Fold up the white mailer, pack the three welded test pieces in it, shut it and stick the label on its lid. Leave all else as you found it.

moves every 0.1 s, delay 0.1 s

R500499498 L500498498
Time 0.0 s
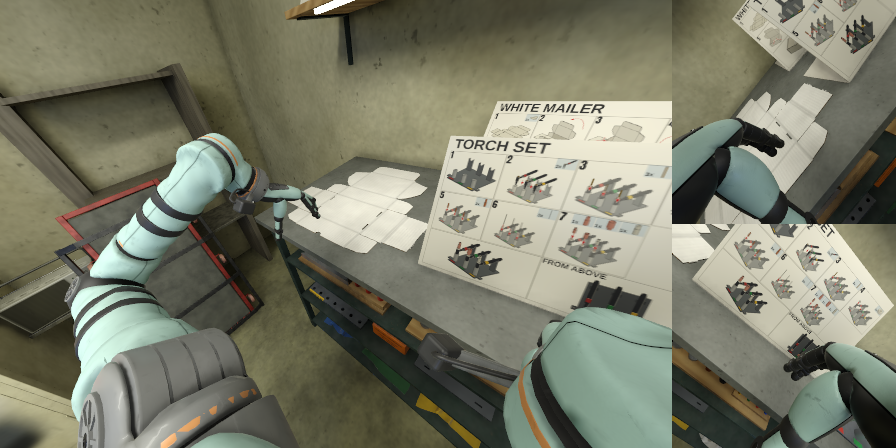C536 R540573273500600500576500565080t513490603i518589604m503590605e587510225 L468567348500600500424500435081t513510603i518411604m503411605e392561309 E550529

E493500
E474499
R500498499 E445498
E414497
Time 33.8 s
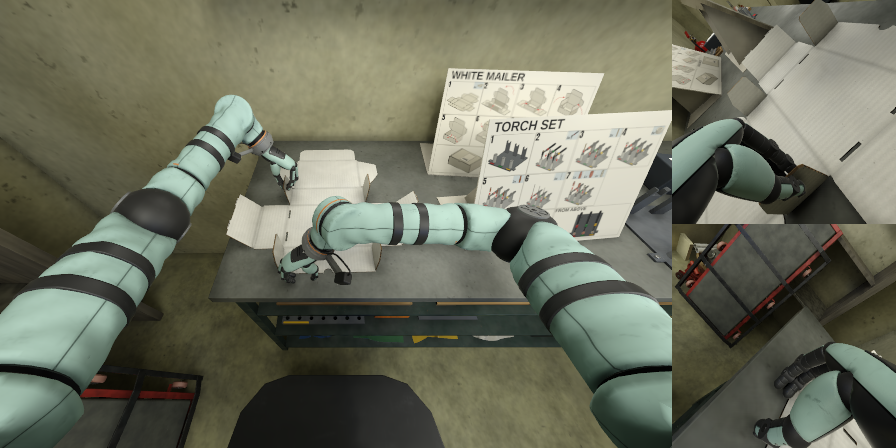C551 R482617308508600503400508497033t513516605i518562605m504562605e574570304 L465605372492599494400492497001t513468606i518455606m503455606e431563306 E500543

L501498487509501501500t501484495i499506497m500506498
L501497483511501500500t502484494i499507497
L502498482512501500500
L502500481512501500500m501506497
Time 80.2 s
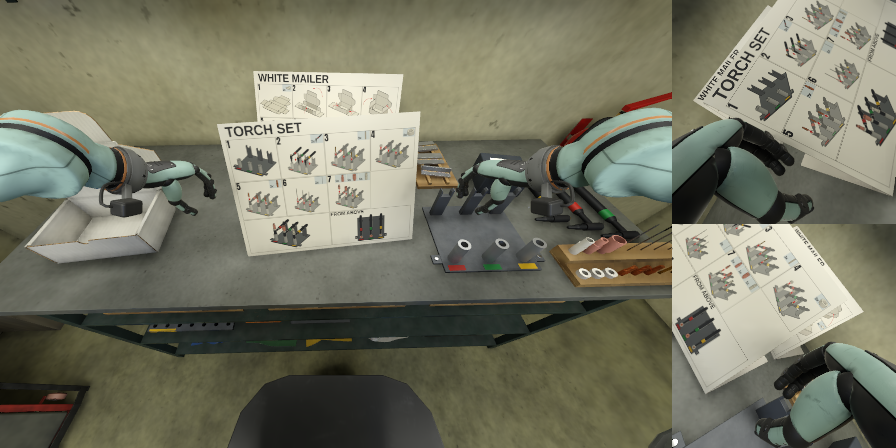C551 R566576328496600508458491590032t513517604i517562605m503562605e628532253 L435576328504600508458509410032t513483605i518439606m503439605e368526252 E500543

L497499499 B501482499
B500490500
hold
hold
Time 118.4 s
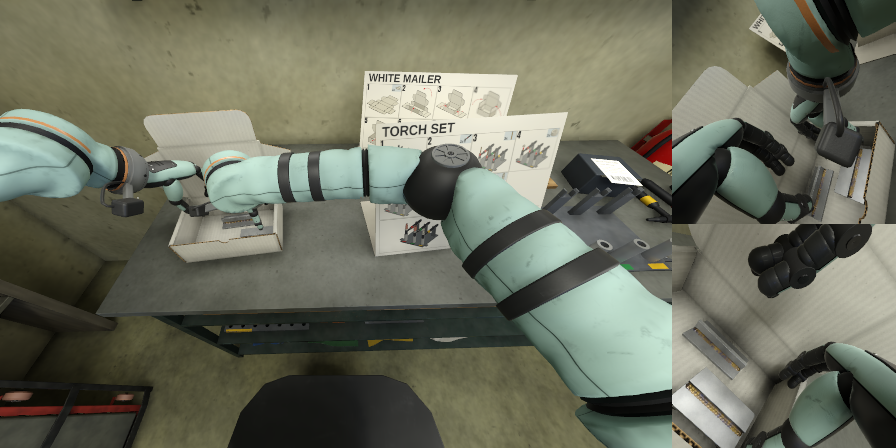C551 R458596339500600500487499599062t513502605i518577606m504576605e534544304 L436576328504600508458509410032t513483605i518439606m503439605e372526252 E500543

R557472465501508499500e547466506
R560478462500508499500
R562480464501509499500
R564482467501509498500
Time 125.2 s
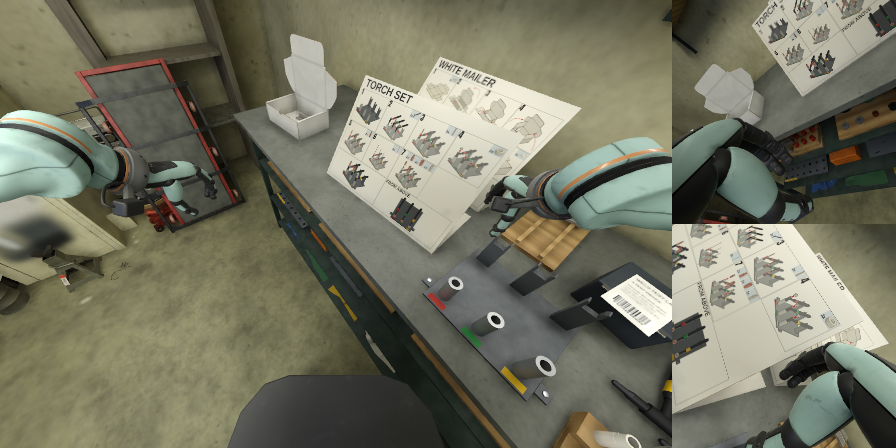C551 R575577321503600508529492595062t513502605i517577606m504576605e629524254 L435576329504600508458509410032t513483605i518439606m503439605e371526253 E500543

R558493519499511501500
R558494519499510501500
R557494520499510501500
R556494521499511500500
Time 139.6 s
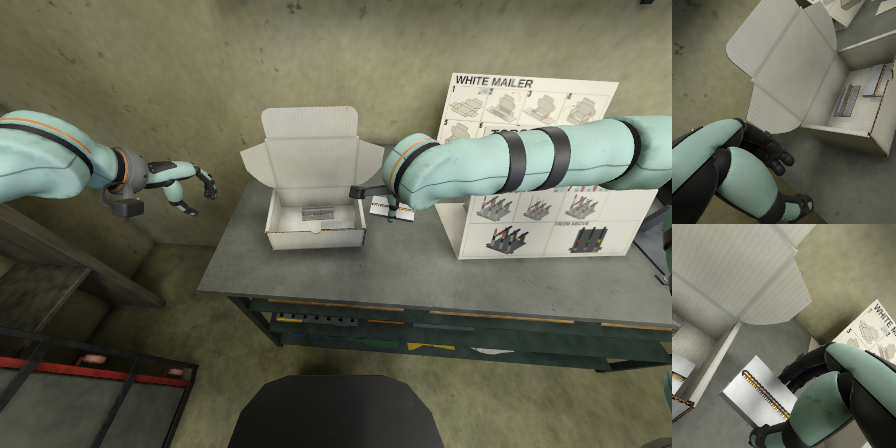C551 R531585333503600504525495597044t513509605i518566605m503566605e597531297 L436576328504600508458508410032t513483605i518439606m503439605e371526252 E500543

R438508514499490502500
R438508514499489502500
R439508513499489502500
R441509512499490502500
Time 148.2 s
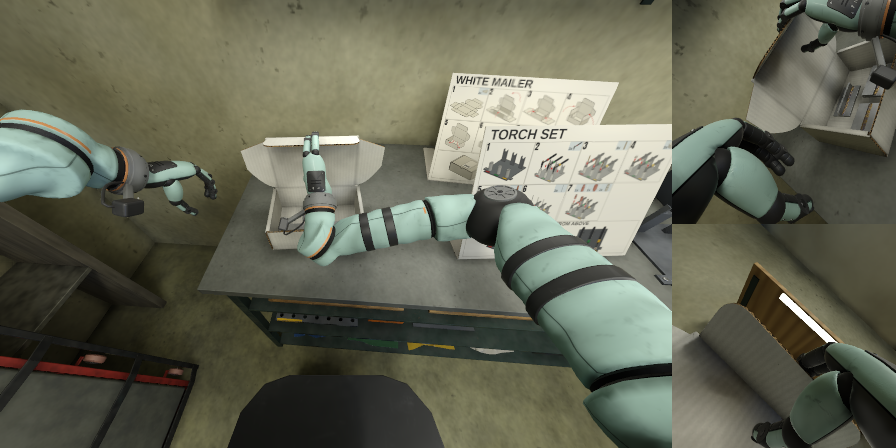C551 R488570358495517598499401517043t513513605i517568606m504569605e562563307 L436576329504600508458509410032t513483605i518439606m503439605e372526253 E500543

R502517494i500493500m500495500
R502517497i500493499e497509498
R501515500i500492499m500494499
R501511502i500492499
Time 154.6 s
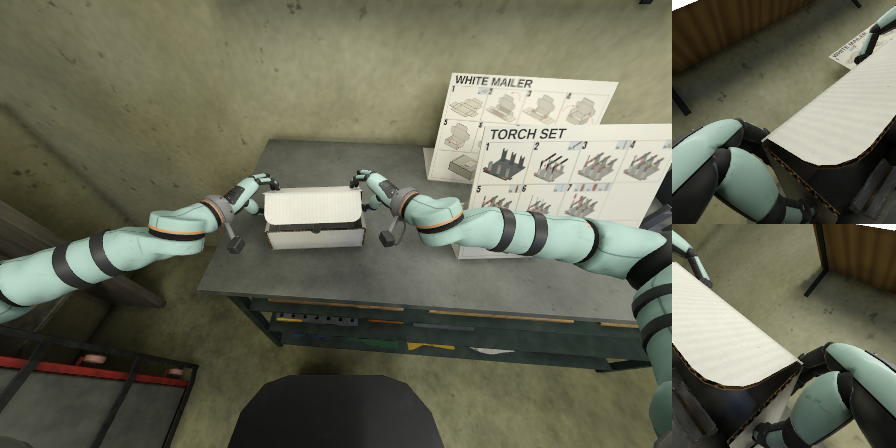C551 R514591347456578545465439571040t513513604i517566605m504566605e611563286 L463590345540577549473561426041t513488604i518434605m503435605e376567267 E500543

Lt500498501i500504501
R500499500
R503497500 L497498500498500500500
R510494500497500500500 L486493500495500500500t501497500i500503500
R517490500493500500500 L476488503490500501500
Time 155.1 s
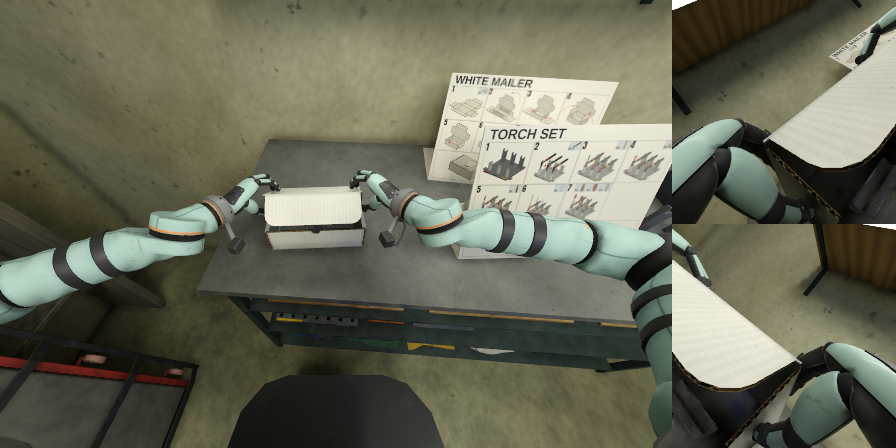C551 R514591347456578545466439572040t512513604i518565605m504566605e611564286 L463590345540578548473561425041t512488605i518434606m503435605e376567266 E500543

R522486501491500500500t500500501 L472483510485501501500
R523480502490501499500t500499500 L474481520482502502500t500501500i500501500
R517474500490503498500i499500500 L485484535482503503500i500498500
R510470496492504498500t500499500i500501500 L497489546483504504500
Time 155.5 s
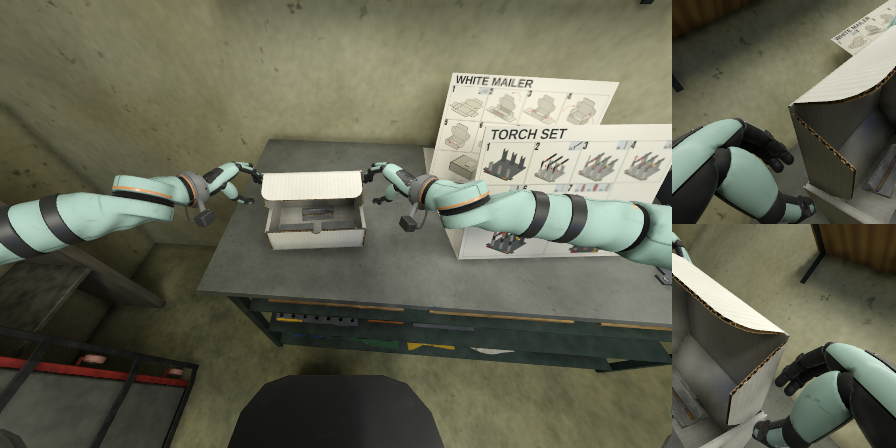C551 R523585348457583535466449579038t513514605i518565605m504566605e617551283 L452585349539587531470544415037t513486605i518437606m503435605e374546267 E500543

R502465493494506497500 L503492554482505506500i500498500
R495460489495507496500e492464504 L507494558481507507500
R483463487499510495500 L520503546484507506500
R472470488504512495500 L535514529489505506500
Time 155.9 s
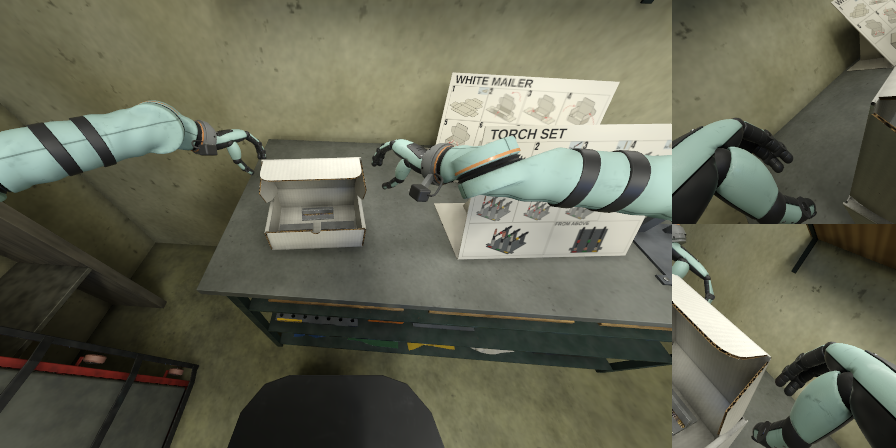C551 R525573346462587530470458586039t513513605i518566605m504566605e615535283 L451583369534594507463520409039t513487605i518435606m503435605e389538287 E500543

R464480490508513495500 L543523517494503506500
R459489493511513495500 L546528509497502505500
R456494495513513494500e438499538 L545529504499501504500
R455496495514513494500e432498532 L543529501499501503500
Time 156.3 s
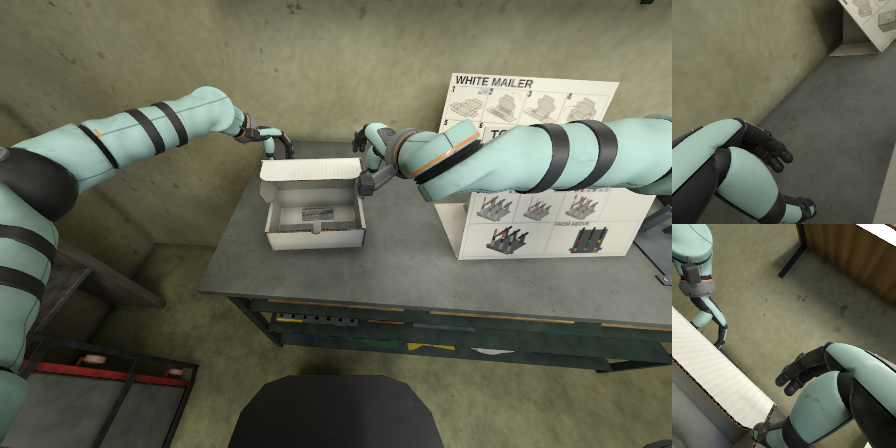C551 R510562342477587544484452586040t513513605i518566605m504566605e599531296 L468591381526596489455503411039t513487605i518435606m503435605e409543301 E500543

R456496495514513495500e431503525 L537528495499501502500
R456496495514512495500e429506517 L528525489
R468498495510508496500e449507509 L517517489
L507505494
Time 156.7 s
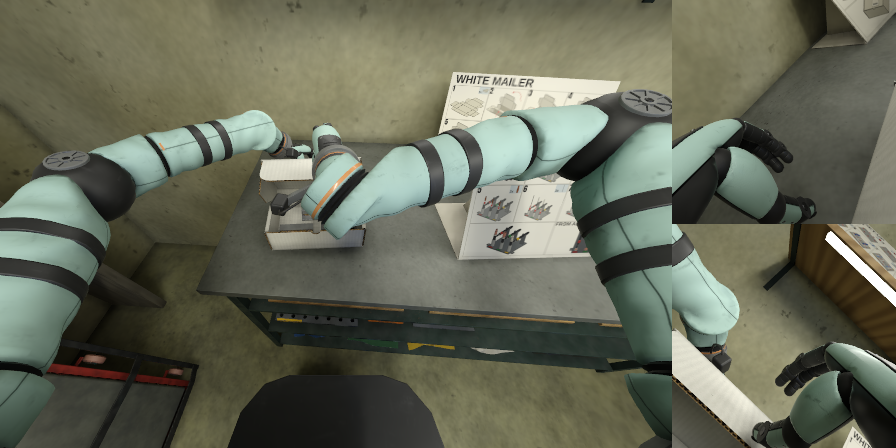C551 R492561341494577564495436577040t513513605i518566605m504566605e569531307 L483603380523596487453500412039t513487605i518435606m503435605e420548305 E500543

R499499498501501500500
R502499499 L503499498
hold
hold
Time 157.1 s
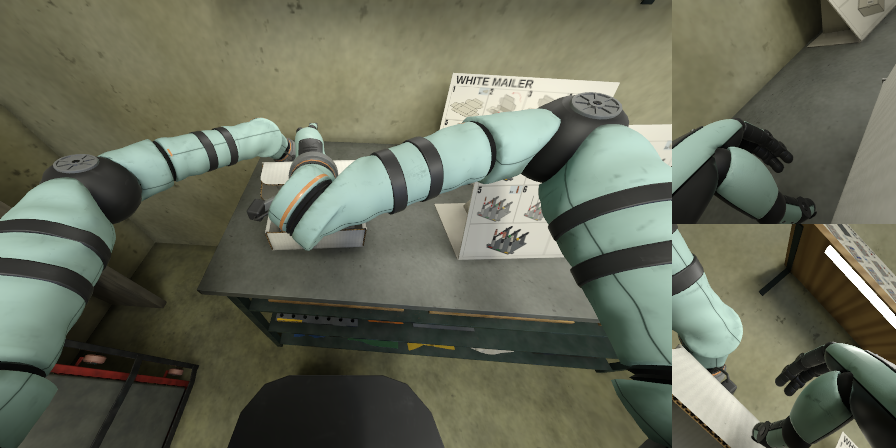C551 R489560341498574567497433574040t513513605i518566605m504566605e563532308 L485605379524596487453499412039t513487605i518435606m503435605e421549306 E500543

hold
hold
R500499498
hold
hold
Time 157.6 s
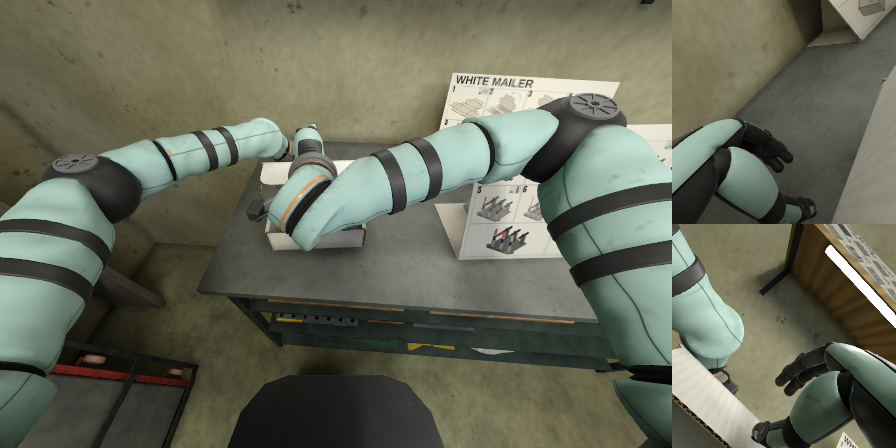C551 R489561341497575567497433574040t513513605i518566605m504566605e563532308 L485605379523596487453499412039t513487605i518435606m503435605e421549306 E500543

R500498506t500499500i500501500m500501500
R500498513t500493500i500506500m500507500
R500497515t500491500i500509500m500509500
R500498513
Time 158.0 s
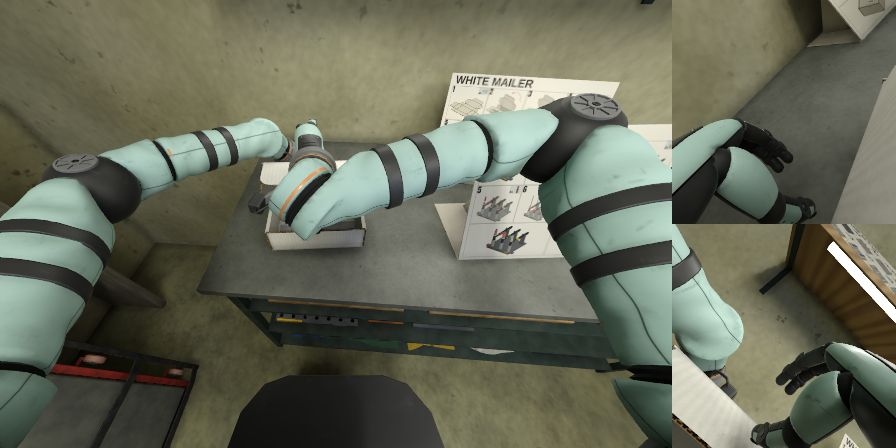C551 R488560345498575566497433575046t513510605i518569605m503569605e563532308 L485605379523596487453499412039t513487605i518435606m503435605e421549306 E500543

R500501505
R501505495
R501508489
R501510486e499505501
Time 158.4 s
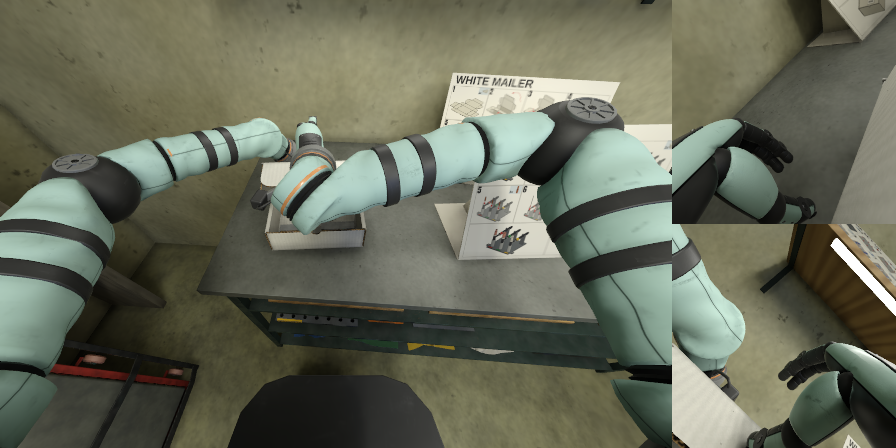C551 R488562346497575567497433574056t513506605i518575605m503574605e564533308 L485605379523596487453500412039t513487605i518435606m503435605e421549306 E500543

R501511485
R501511485t500497499
R501511487
R501511488
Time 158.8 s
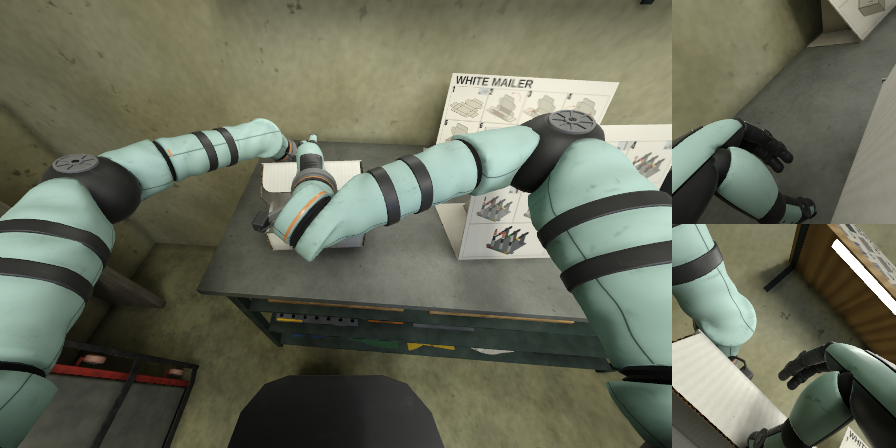C551 R489567341497574567497433574056t513505604i518575605m503574605e563536308 L485605379523596487453500411039t513487605i518435606m503435605e421549306 E500543

R501507492
hold
Rt500500501
Rt500501501
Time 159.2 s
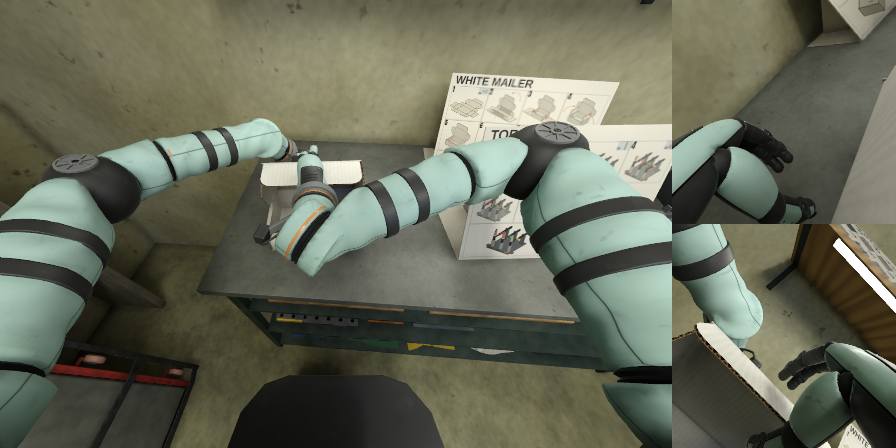C551 R489570338497575567497433575059t513503604i518575605m503574605e562540308 L485605379523596488453500411039t513487605i518435606m503435605e421549306 E500543

hold
Rt500501500
hold
R501498499
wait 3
R524497495t500505500i500495500m500495500e524495498 L488486505
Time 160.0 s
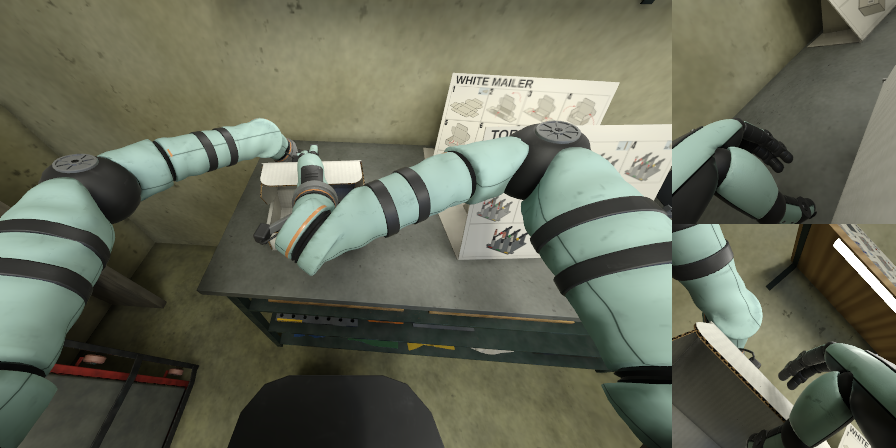C551 R489570339497575567497433574058t513504605i518575605m503574605e562540308 L485605379523596488453500411039t513487605i518435606m503435605e421549306 E500543

R548496492e548492494 L474474509501499500500
R557496493498498502500t500505500i500495500m500495500e561489487 L464470503501498499500
R557498496495495503500t500504500i500495500m500495500e569487478 L456470494502498497500
R550502502491491506500t500504500i500496500m500496500e573485467 L452471489502499496500
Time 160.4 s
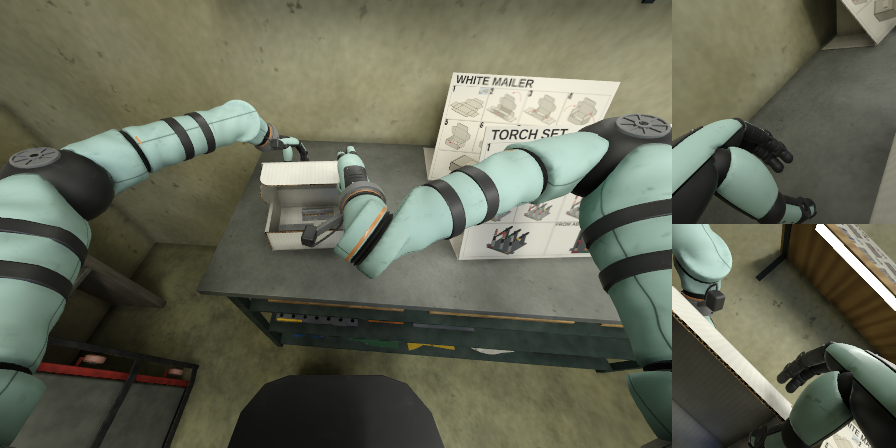C551 R508569336494576565496435576048t513509605i518570605m504569605e579536305 L472595382525596489455502411039t513487605i518435606m503435605e415545304 E500543

R542505509488487508500m500499500e570486457 L452472486502499496500
R534506513486485509500t500512498i499493499m500497499e558489455 L458474478503497495500
R528508515485484509500t500501500i500499500m500499500e545492459 L468478468505495494500
R521508519485484508500t500510499i500493500m500495500 L479484459507493494500
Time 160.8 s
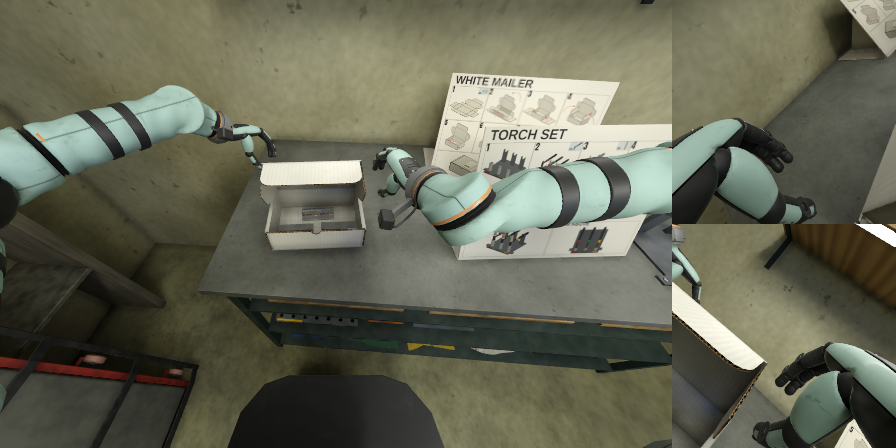C551 R524573341474584547487449585036t513516604i518564605m503566605e608530289 L453584374532595496459510409039t513487605i518435606m503435605e396540293 E500543

R515508524484484507500t500496501i500503501m500500501 L488487454507493494500
R505510530482484504500 L493490452507493494500
R497508533483485502500i500504500 L495491455507494494500
R496501523491491501500m500501500 L497494471504497496500e488490476
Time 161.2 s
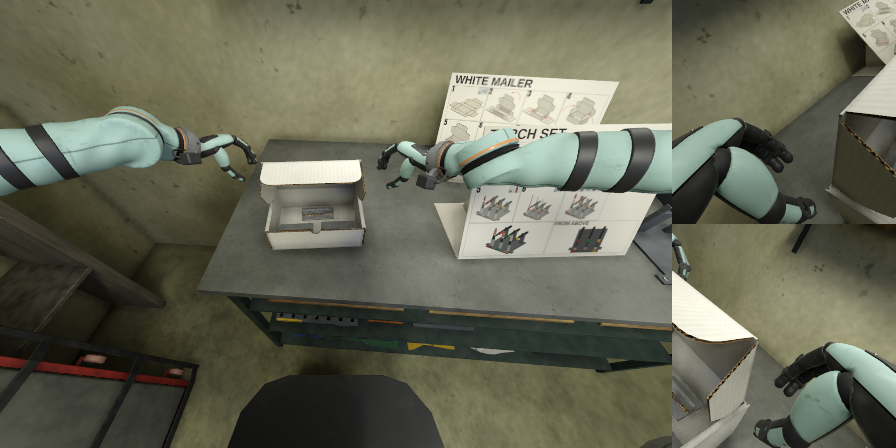C551 R528578351459590516469470590037t513515605i518565606m503565605e613526282 L448579356539591512471524407039t513487605i518435606m503435605e380533275 E500543

R499496510 Le498494494
hold
L503498498499500500500
hold
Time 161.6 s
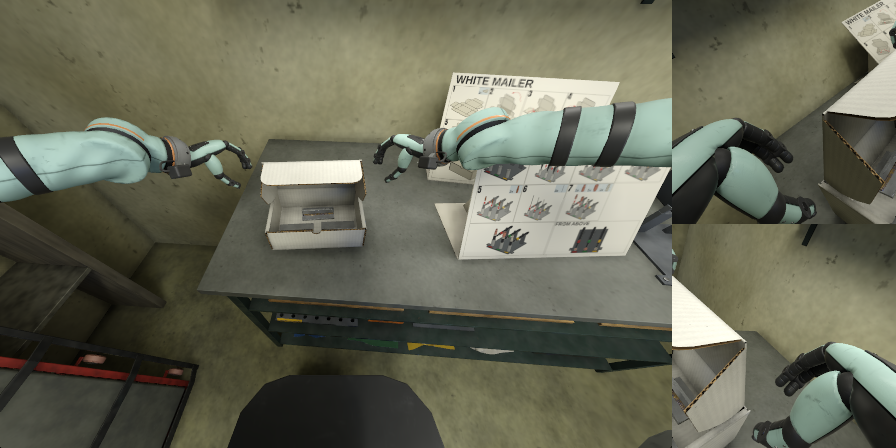C551 R528578355458590510465474590039t513513605i518566605m503565605e608520285 L448578352541590514473527407039t513487605i518435606m503435605e377530268 E500543

R500498498 L501499498
hold
hold
hold
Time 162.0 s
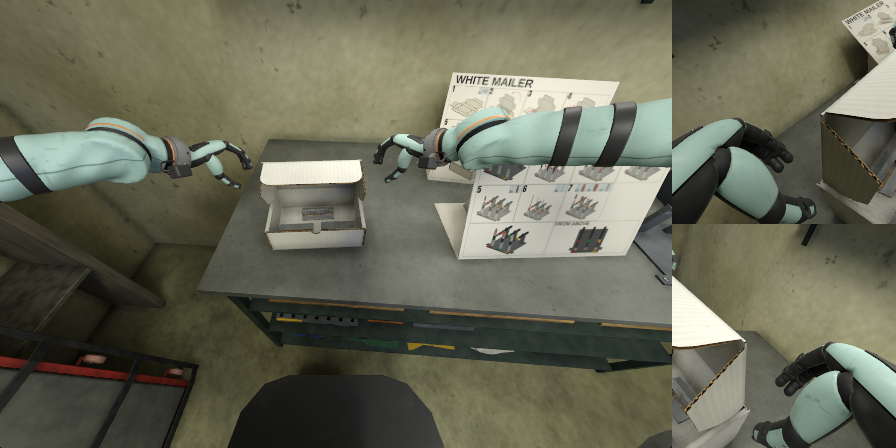C551 R527578355458590510465474590039t513513605i518566605m503565605e608520285 L448578351541590514473526407039t513487605i518435606m503435605e377530268 E500543

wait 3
Le499508502
L501499499e497515502
Re500501501 Le497519502
Re497497501 Le498522501
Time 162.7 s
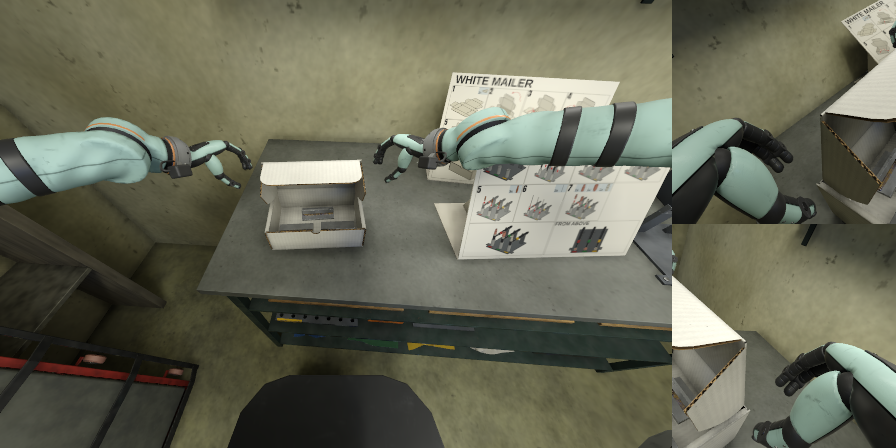C551 R527577355458590510465474590039t513513605i518566605m503565605e608520285 L448578351541590514473526407039t513487605i518435606m503435605e376533268 E500543

Le497524500
Le499526502
Le499527501
Le502529504
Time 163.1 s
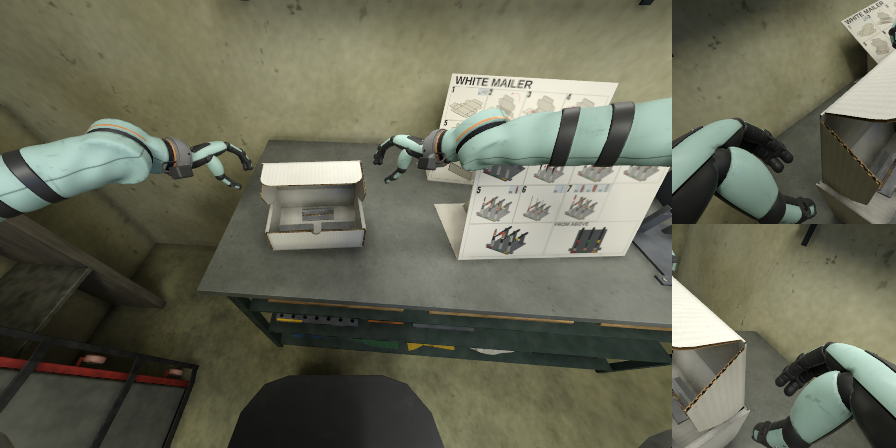C551 R527578355458590510465474590039t513513605i518566605m503565605e608520285 L448578352541590514473526407039t513487605i518435606m503435605e375543268 E500543

Le502522503
hold
hold
hold
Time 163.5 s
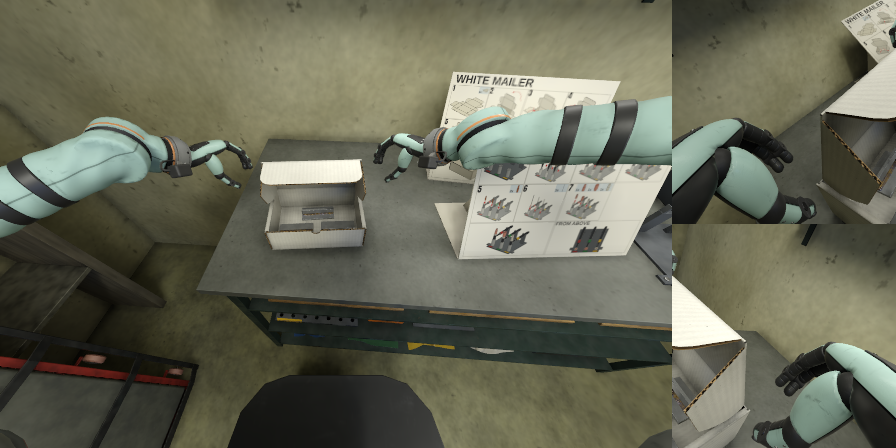C551 R527577355458590510465474590039t513513605i518566605m503565605e608519285 L448578351541590514473526407039t513487605i518435606m503435605e375551268 E500543

R488500498501500500500 L514499500501500500500
R476501499502500500500 L527500502502500500500
R474501499 L529500502
R477499499 L525499501501500500500
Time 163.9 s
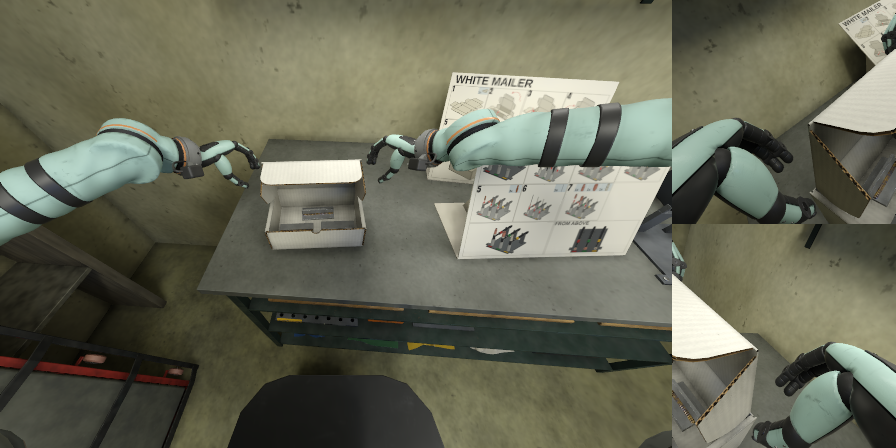C551 R522578355458590511465473589039t513513605i518566605m503565605e606522288 L454578352541590515473527408039t513487605i518435606m503435605e377553272 E500543

R482498497 L520498499
R487499496501500501500 L514499497501500500500
R493504492506500501500 L508503493506500500500
R498510488511500501500 L504509489511500500500
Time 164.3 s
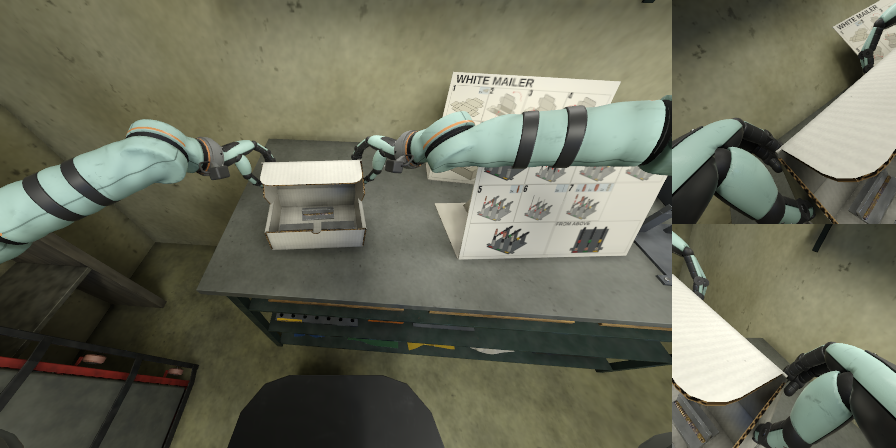C551 R514578355458590512465472589040t511513605i518566605m503565605e602524292 L462578352541590516473528408040t511487605i518435606m503435605e381556277 E500543

R501513488512500501500 L502513487512500500500
R501514490512500501500t502501500 L502514489512500501500
R500515490513500501500t503501500 L502515490513500501500t503498499
R500516490515500501500 L501516490514500500500
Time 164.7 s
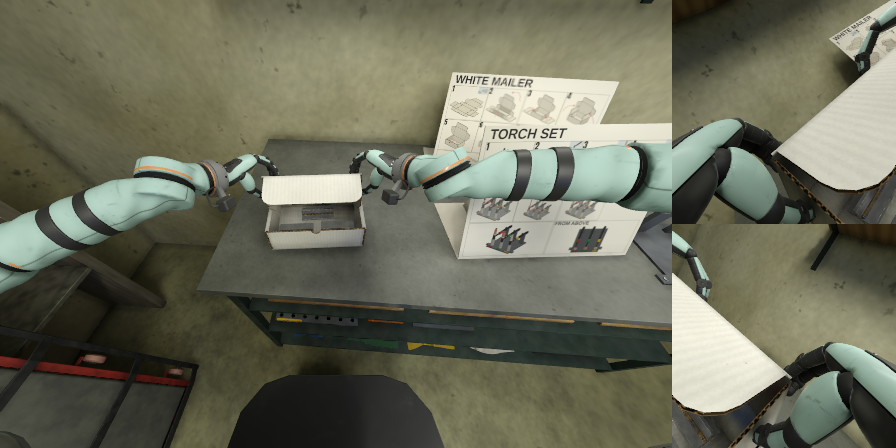C551 R514583351457587526465457583040t511512605i518566605m503566605e607538292 L463583349540586531473543414041t511488605i518435606m503435605e379564273 E500543

R500515490515500501500e506536495 L501515490514500500500t504498499
R500513491513500501500t503501500 L501513491513500500500
R500508494508500501500 L501508494508500500500
R500503497 L501503497t503500501
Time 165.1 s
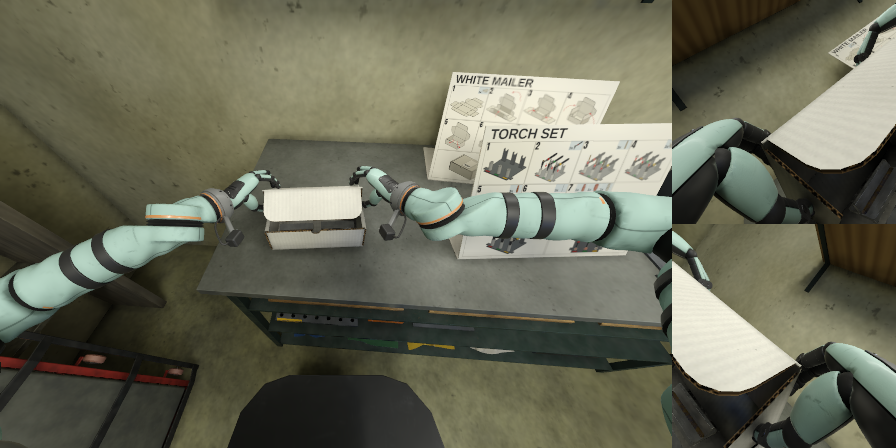C551 R514589348457579544465441573040t512513605i518566605m503566605e610552289 L463589345540579547473559424039t512486604i518434606m503435605e379577264 E500543

hold
L500500499
Rt503500500 Li500500499
R502498499t503497500i500503500m500503500 Lt502501500
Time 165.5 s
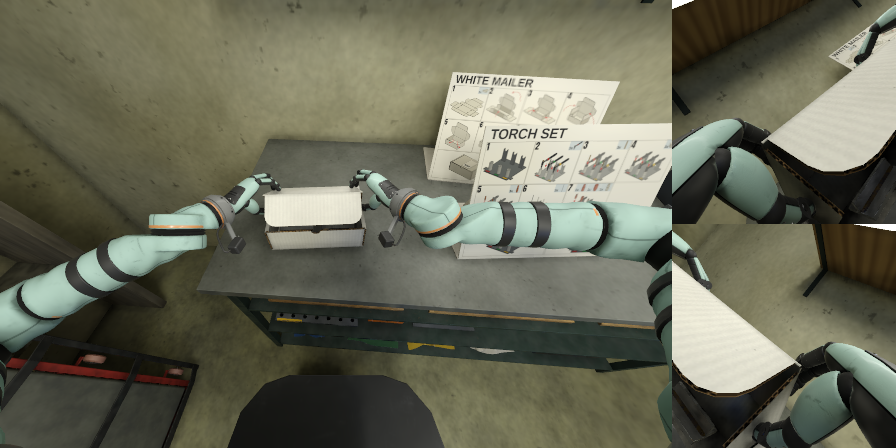C551 R514590347456578545466439571039t513513604i518566605m503566605e610554289 L463590345540578549473561426039t513486604i518434606m503435605e379579263 E500543

R512495499497500500500t503491500i500508500m500508500
R522490497494501500500t502488500i500508500m500509500
R527481494492502499500t500491500i500506500 Li499501500
R524472490490503499500t498497500
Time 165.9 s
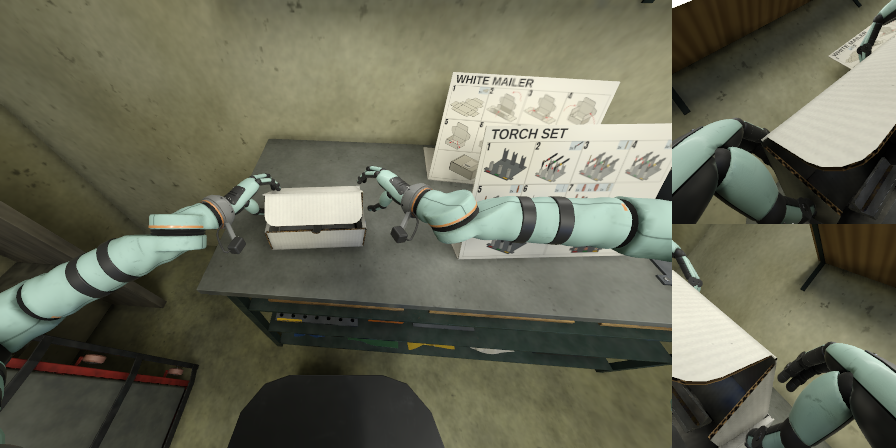C551 R519589347457580542466442574053t515506605i518572606m503572605e614550286 L463591345540578549473561426040t513487604i518433605m503435605e380579263 E500543

R508464481490507498500e502455493 Li499502501
R490461472492511496500e488460506 Lt501500501
R471470474499515494500t499501500e467476528
R456483482506517493500e443491548 Li501502500
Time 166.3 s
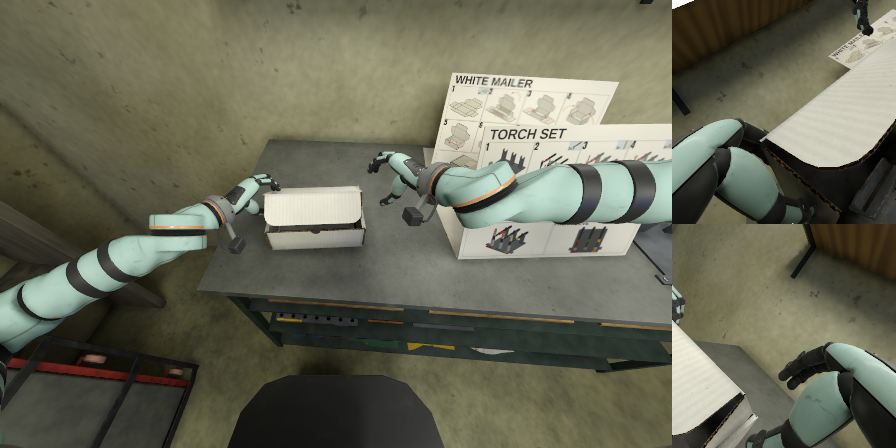C551 R521574338465586536475454585058t513503605i518574606m503575605e615533283 L463591345540578549472561426041t513487605i517433606m503435605e379579263 E500543

R448492490511517492500e423500554
R446498494514517492500e409509548 Lt501500500
R445500494516517493500e403518536 Li500503500
R448501493516516494500e409523522 Li500503499
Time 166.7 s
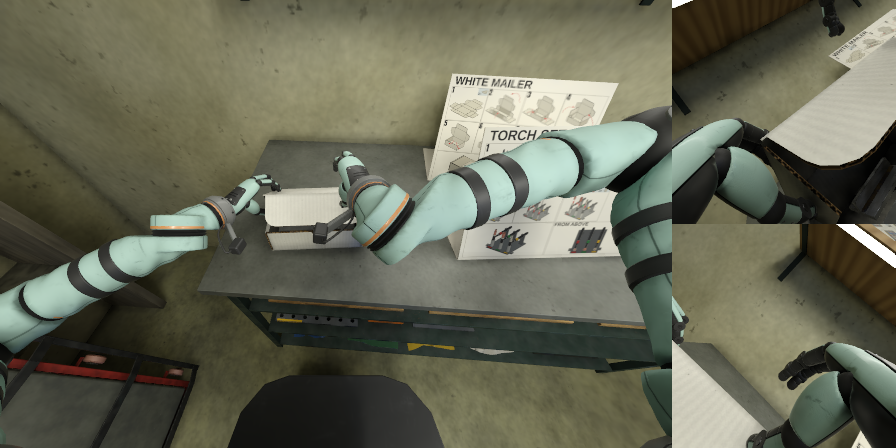C551 R500572335486582556491443581058t513504605i518574606m503575605e585532303 L463591345540578549473561426041t513488605i518433606m503435605e380579263 E500543

R467500494511509496500 Lt501499499
Lt501499499
hold
hold
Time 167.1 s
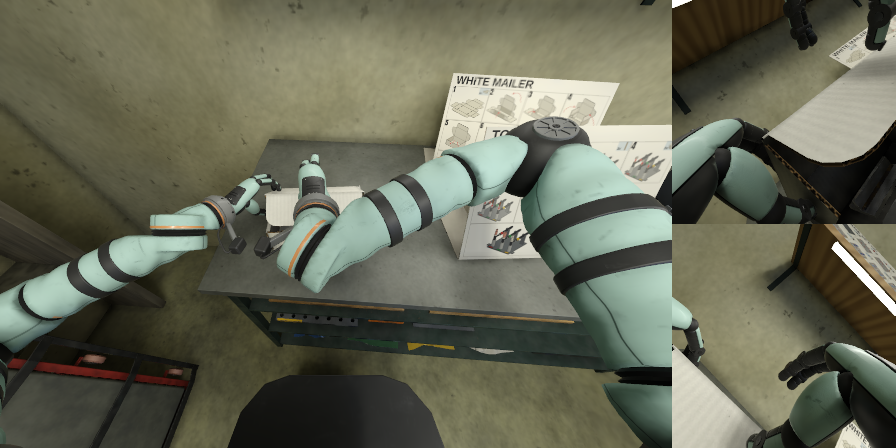C551 R490572334497575567497433574058t513504605i518574606m503575605e562538309 L464591345540578549473561426041t513488604i518434605m503435605e381579263 E500543

Li500504500
hold
R500501500 Lt502498500
R501507504
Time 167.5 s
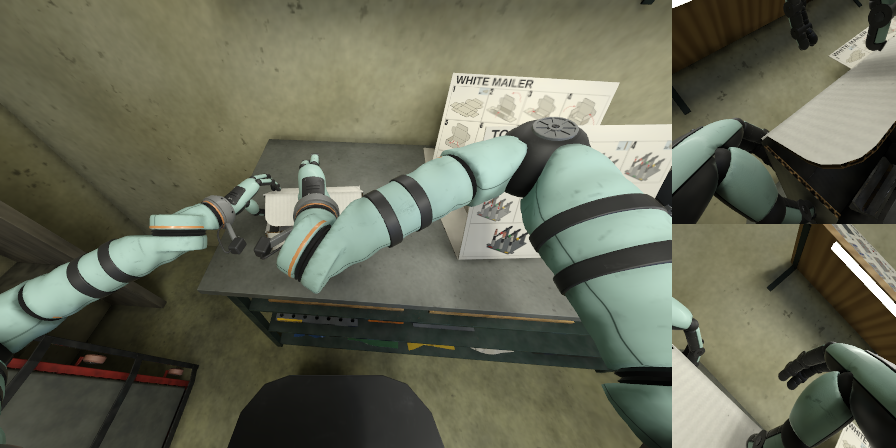C551 R489572334497574567497433574058t513504605i518574606m503575605e561538309 L464591345540578549473561426041t512488604i518434605m503435605e380579263 E500543

R502510505
R502509504 Lt502498500
R501507502 Li499504500
R501507501e499509500 Lt502497500
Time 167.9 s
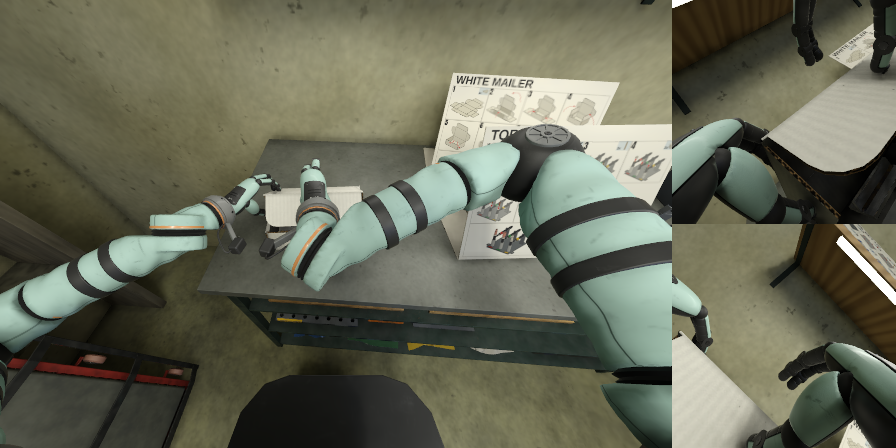C551 R489576336497574567497433574058t513504605i518574606m503575605e561541309 L464591345540578549473561426041t512488604i518434605m503435605e380579263 E500543

R501506500e500513500
R501505500e501513500
R501503500e501509500 L495496499499500500500
R501501500 L484492497497500500500
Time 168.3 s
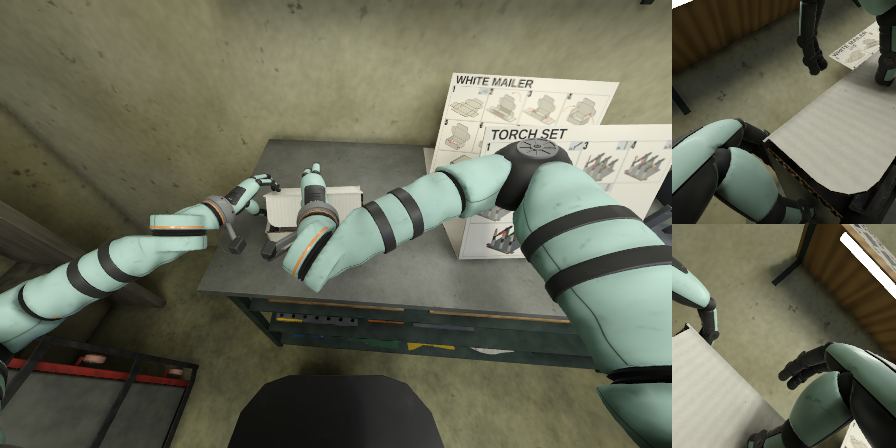C551 R489579337497575567497433574057t513504605i518574606m503575605e562545309 L463591345540578549473561425040t513487604i517435605m503435605e380579263 E500543

L476489502492501501500t502497501i501502500
Rt500499500 L473487511487502502500t500500501i501499500
L479489527483502503500t499501500i501497500
L490494546480503505500i500497500
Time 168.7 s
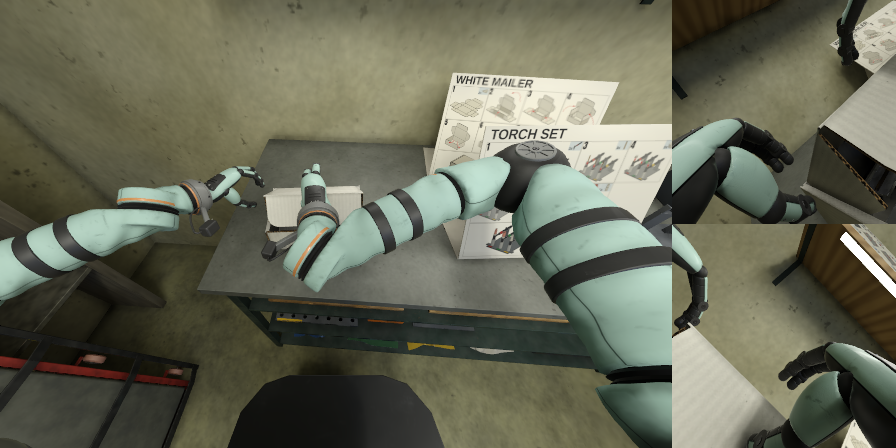C551 R489579337497574567497433574057t512504605i518574606m503575605e562546309 L453587348539585536470549418037t514485605i518437605m503435605e374563263 E500543

L499497558478505506500t499501500e532474555
L504498560477506506500t499501500
L516503551480507506500
L530509538486506506500
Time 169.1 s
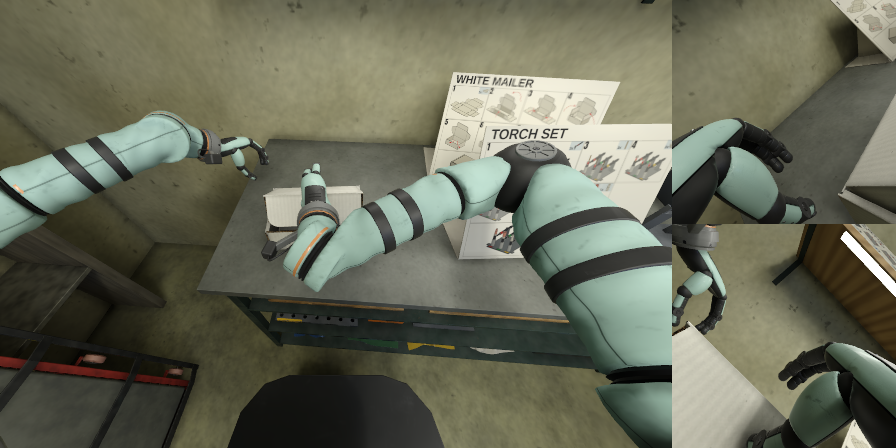C551 R489579337497575567497433574058t513504605i518574606m503575605e562546309 L452587372534594503461517410040t513487605i518434605m503435605e386551284 E500543

L540516524491503506500
L547519513496502506500
L548521506498501505500
L547522502499501504500
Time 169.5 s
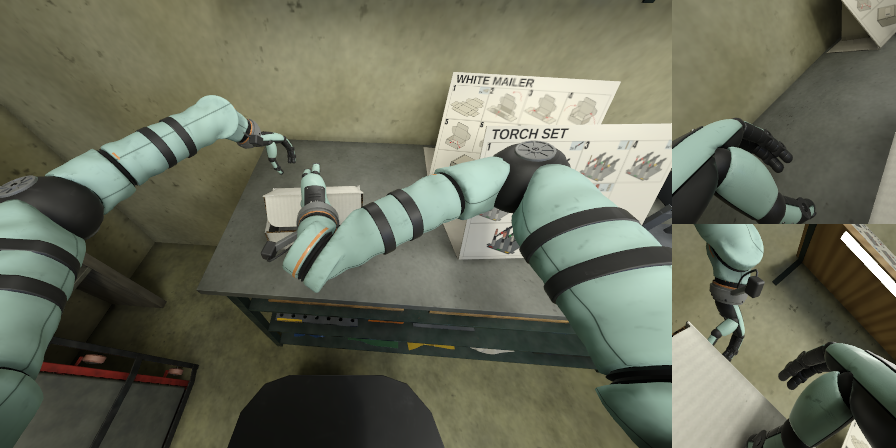C551 R489579337497575567497433574058t513504605i518574606m503575605e562546309 L469594381527596489455503411040t513487605i518434605m503435605e408553300 E500543

L541522497500501503500
L533521490
L521515489
L509506493500500500500
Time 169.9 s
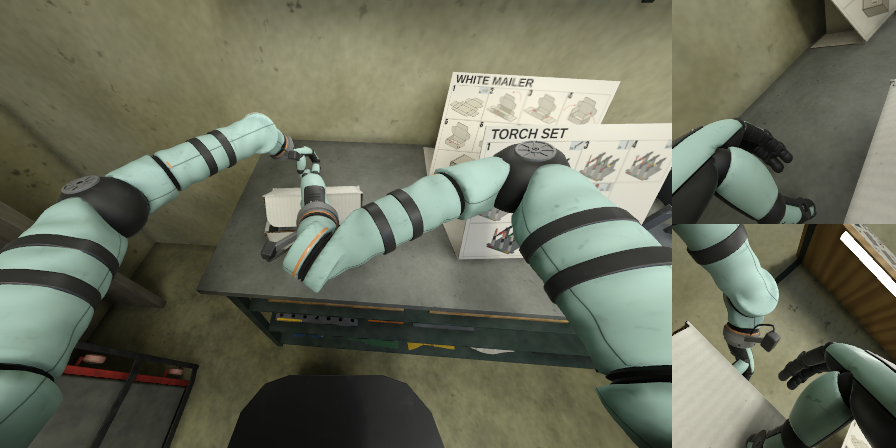C551 R489579337497575567497433574058t513504605i518574606m503575605e561546309 L484604380523597488454500411040t513487605i518434605m503435605e420556305 E500543

hold
hold
hold
R501504501499500500500 L501499495
R501510503498500500500e501510500 L501500491e496497499
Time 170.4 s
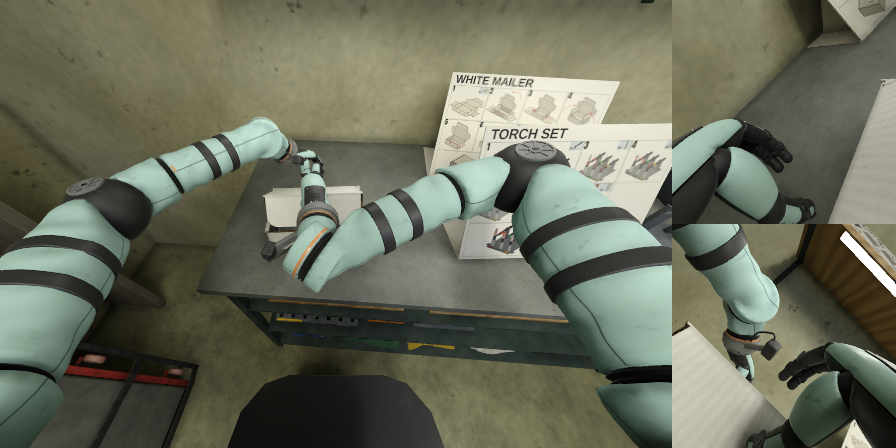C551 R489579337497574567497433574058t513504605i518574606m503575605e562546309 L485605379523597488454500411040t513487605i518434605m503435605e420557305 E500543

R500512504497500499500e503515499 L501500492
R500512506496500500500 L501498495
R501512505494500500500
R501512502492500500500t500501500
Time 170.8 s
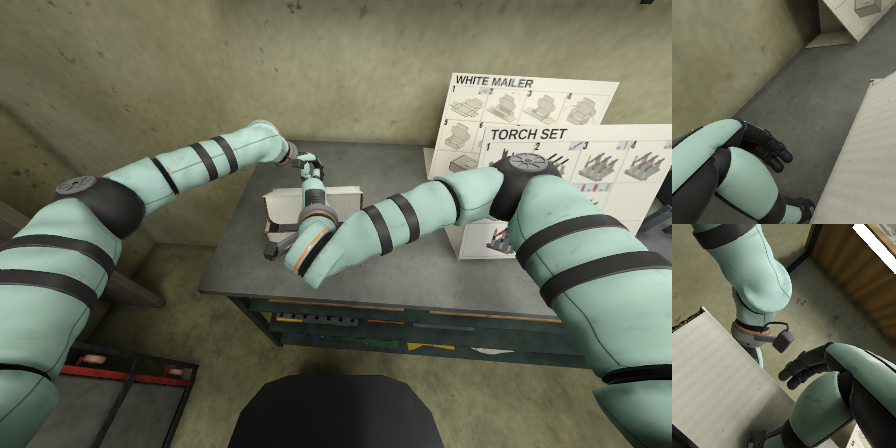C551 R489584339497578563496437578058t513504604i518574606m503575605e563550309 L485605377523597488454500411040t513487605i518434605m503435605e418556304 E500543

R500512500491500500500 L500499499
R500513499489500499500
R501513498487500499500
R501512499486500500500m500499500e503497500
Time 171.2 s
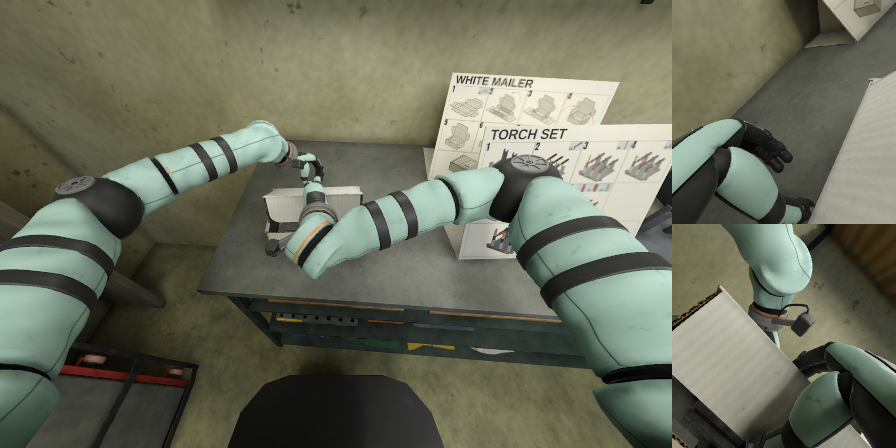C551 R489591339498586551496449586059t512503604i518575605m503576605e563551309 L485605377523597488454500411040t513487605i518434605m503435605e418556304 E500543

R501508499491500500500
Rt500507500i500497500
R500500500499500500500t501509500i500495500m500498500
R500500500
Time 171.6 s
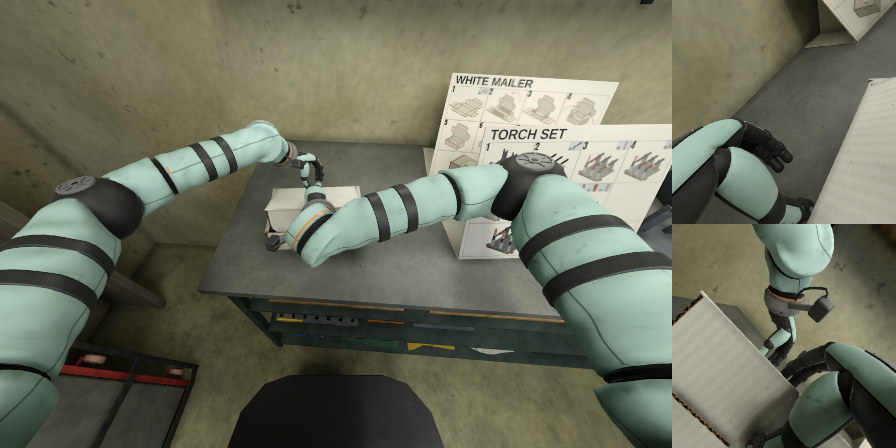C551 R489594339498592540496460592061t512502604i518576605m503576605e564550309 L485605377523597488454500411040t513487605i518434605m503435605e418556304 E500543

hold
Rm500498500
hold
R501500499497500500500t500505500
